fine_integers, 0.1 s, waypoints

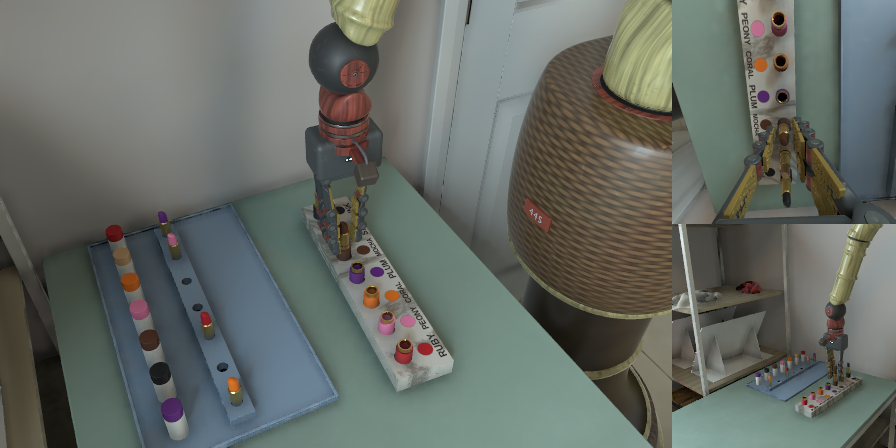R 509 -64 857, -1 -1 -100, 100 -5 -1, 26. Base. Camera 798 549 1480, -31 -68 -67, -91 42 0
50864,-6364,85701,-22718,-21688,133,2611,0,0,0

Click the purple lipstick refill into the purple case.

50945,-6386,85757,-22902,-21575,112,2846,3,-24,5
